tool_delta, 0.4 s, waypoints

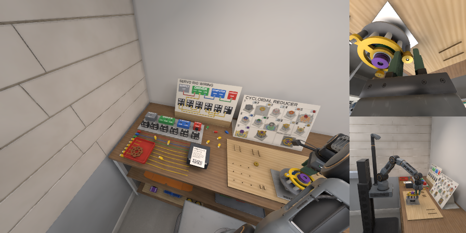R 631 569 260, 0 100 0, 72 0 70, 26. Base. Head 18 42. Camera 697, 0 67 74, 100 0 0

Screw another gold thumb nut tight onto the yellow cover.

R500499500500500500490 B500500500
